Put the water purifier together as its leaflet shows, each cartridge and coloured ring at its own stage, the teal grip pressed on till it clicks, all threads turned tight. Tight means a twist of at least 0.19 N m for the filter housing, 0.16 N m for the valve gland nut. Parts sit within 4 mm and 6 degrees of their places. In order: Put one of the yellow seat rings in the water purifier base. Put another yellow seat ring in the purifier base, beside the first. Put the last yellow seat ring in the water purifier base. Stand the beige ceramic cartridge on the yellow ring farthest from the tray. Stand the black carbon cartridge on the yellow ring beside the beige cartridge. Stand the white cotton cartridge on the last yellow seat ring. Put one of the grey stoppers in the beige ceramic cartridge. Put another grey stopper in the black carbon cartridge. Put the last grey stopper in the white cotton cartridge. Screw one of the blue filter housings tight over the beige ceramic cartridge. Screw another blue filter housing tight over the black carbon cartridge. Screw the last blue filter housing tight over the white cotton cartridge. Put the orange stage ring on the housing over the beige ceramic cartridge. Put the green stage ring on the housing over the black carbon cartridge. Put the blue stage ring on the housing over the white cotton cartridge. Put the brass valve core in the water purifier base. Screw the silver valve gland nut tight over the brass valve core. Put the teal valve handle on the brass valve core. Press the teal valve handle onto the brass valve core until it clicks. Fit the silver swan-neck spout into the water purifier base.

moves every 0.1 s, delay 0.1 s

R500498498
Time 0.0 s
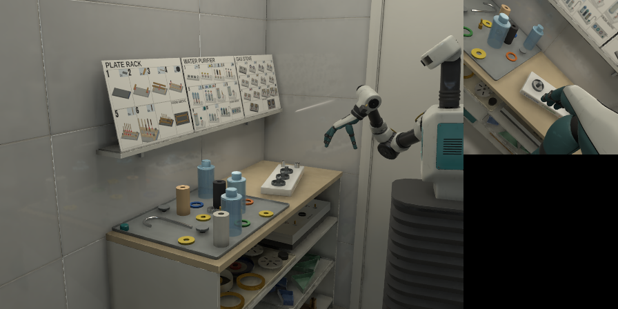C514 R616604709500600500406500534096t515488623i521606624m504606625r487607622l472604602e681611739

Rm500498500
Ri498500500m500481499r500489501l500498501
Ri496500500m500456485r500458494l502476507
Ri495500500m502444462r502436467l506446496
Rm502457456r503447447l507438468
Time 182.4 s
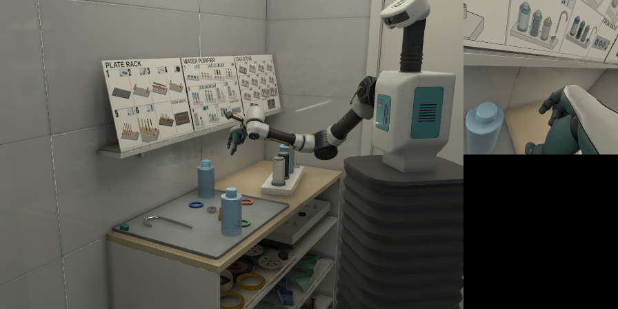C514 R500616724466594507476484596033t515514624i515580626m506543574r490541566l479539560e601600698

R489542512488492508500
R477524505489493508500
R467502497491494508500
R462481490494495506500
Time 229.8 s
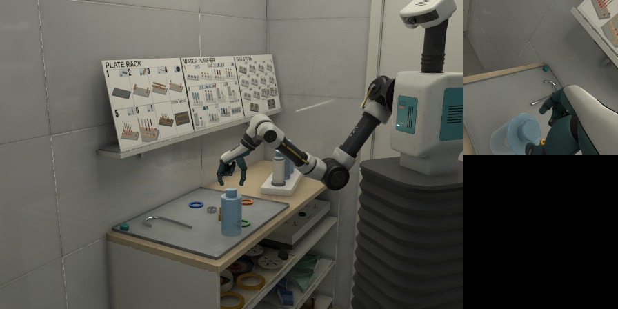C514 R502618622500600500400500501034t515513624i515580625m506544574r490540566l478539559e592613632

R502511501
R501513500
R501513499
R502512499
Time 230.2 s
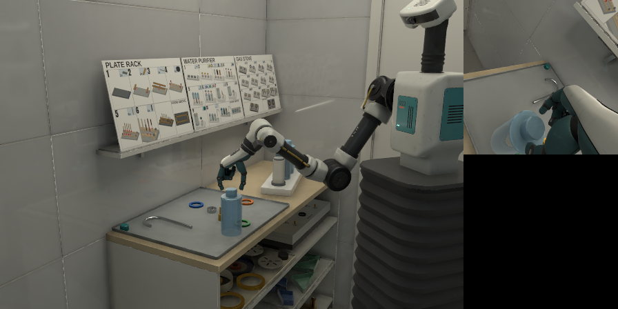C514 R502623622500600500400500501034t515513624i515580625m506544574r490540566l478539559e594614633

R502509499
hold
hold
R501498500
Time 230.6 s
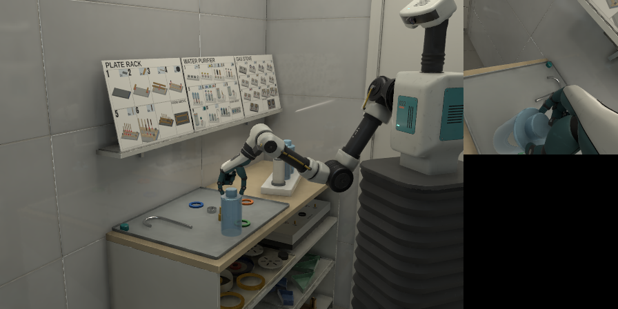C514 R502626622500600500400500501034t515513624i515580625m506544574r490540566l478539559e596615633

Rt500512500i500489500
hold
Rt500511500i500488500
R501498499t500499500i500499500
Rt501502500i501494499m500500499
Rt501509498i501489497m500500497r500500497l501500498
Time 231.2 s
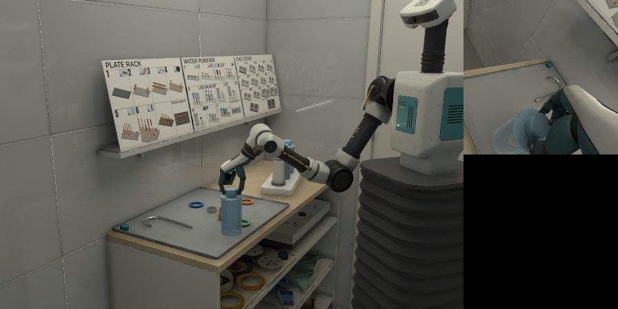C514 R502626622500600500400500501023t515520624i515573626m506543574r490540566l478539559e595615633

Rt501513497i501486497
Rt501513497i501488497m500500497r500500497l501501497
Rt501515497i502486497m500500497r500500497
Rm500500497r500500497l500500498
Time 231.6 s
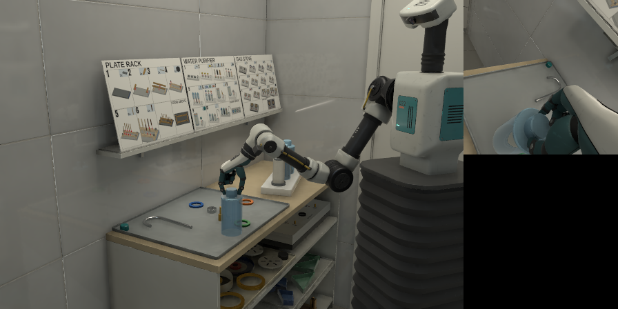C514 R502626622500600500400500501021t515521624i515571625m506544571r490540563l479540557e595615633

Rm500500497r500500497l500500498
Rm500500497r500500497l500500498
hold
R501496499t501514497m500500497r500501498l500501498
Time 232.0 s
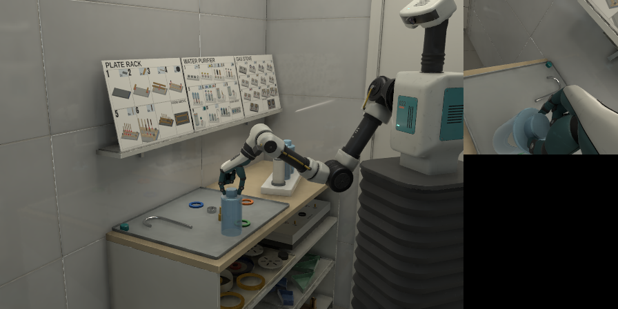C514 R502626622500600500400500501021t515522624i515571625m506544566r491540559l479540554e595615633

R501488499
R501478499
R500464500m500501498r499501499l500501498
R499454501500498500500
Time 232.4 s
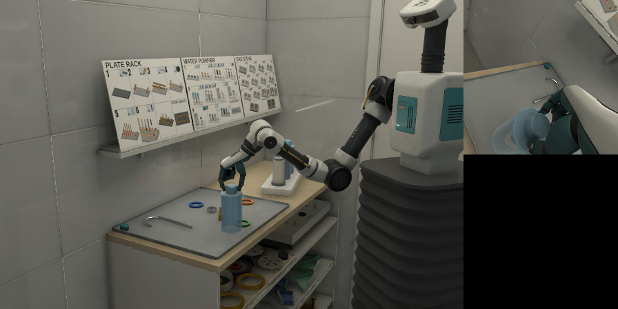C514 R502619622500600500400500501021t515522624i516571625m506544564r490541558l478541552e592613633

R495446502500495500500
R492444504500492500500r500501499
R486444507500488500500
R483446509500484500500
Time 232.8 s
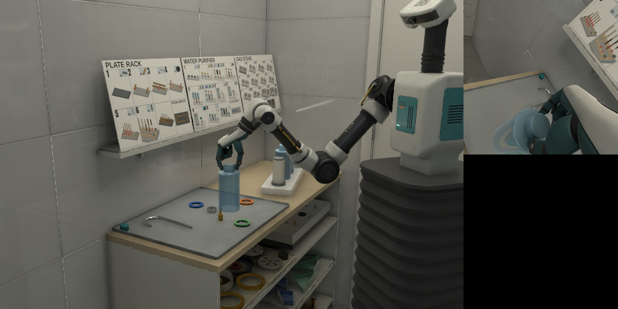C514 R498598624500600500400500491021t515522624i516571625m506545563r490542556l478542551e579604635

R484451510500482500500
R489455508500481500500
R496464505500484500500
R500473503500488501500
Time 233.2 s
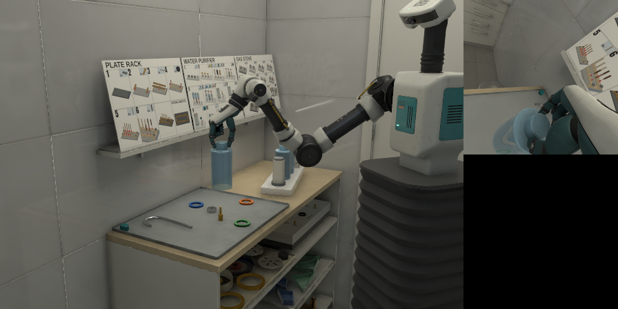C514 R492582627500600500406501467021t515522624i516571625m506545563r490542556l478542551e568591642

R502485501500494501500
hold
hold
hold
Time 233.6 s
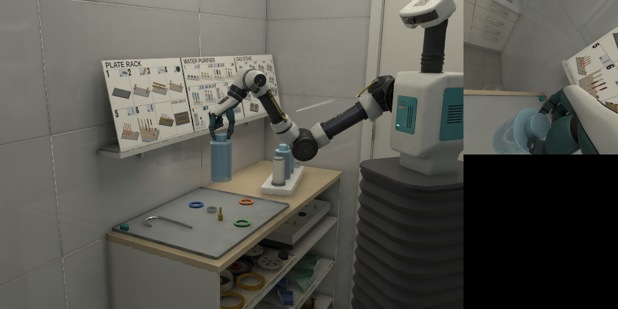C514 R493578628500600500408500462021t515522624i516571625m506545563r490542556l478542551e567589644

hold
hold
R502498499
hold
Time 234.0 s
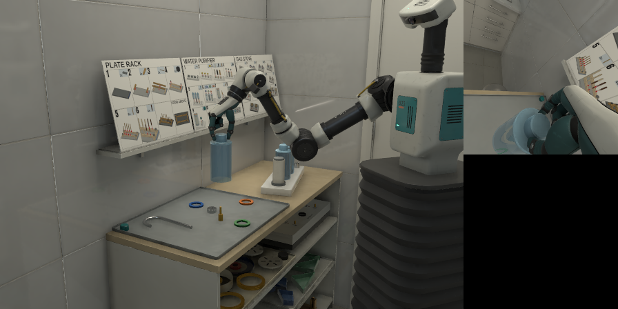C514 R493578628500600500407500462021t515522624i516571625m506545563r490542556l478542551e567589644

hold
B500500497
B499499489
B498497477
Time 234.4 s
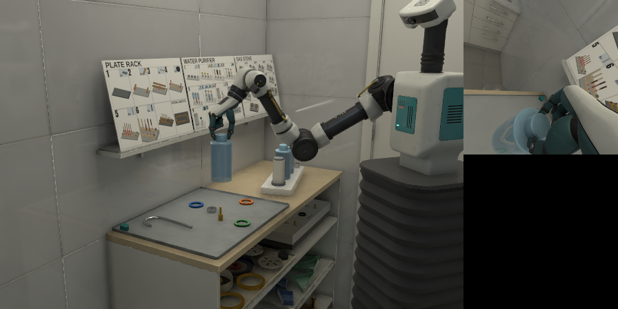C514 R493579630500600500407500463021t515522624i516571625m506545563r490542556l478542551e568589645

B498495463
B497494451
B496493442
B496492433
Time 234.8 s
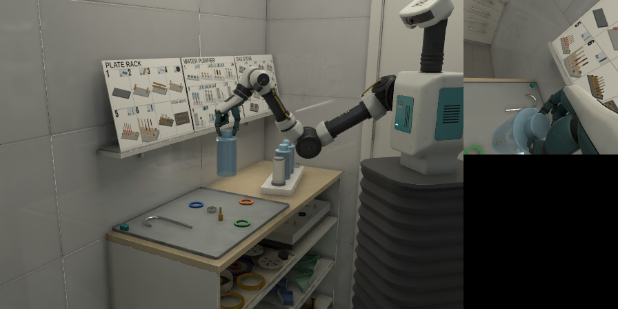C514 R500579654500600500403500476021t515522624i516571625m506545563r490542556l478542551e576589659

R502497498500499500500 B496492427
B495491423
B494491420
B494491422
